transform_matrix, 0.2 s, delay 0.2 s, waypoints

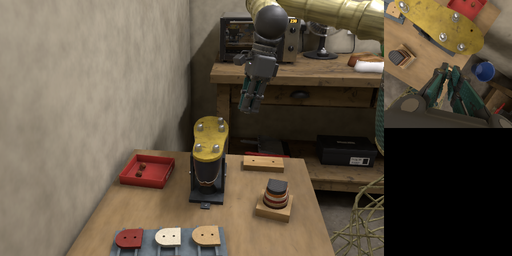R 555 35 204, 19 10 -98, 34 -94 -3, 11. Camera 547 927 535, 18 -89 -41, -98 -19 -2
matrix: 0.923 0.336 0.189 0.555 0.323 -0.941 0.097 0.035 0.210 -0.028 -0.977 0.204; gripper: 0.011

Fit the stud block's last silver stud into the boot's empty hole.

matrix: 0.752 0.652 0.095 0.657 0.650 -0.758 0.056 0.047 0.109 0.020 -0.994 0.222; gripper: 0.000
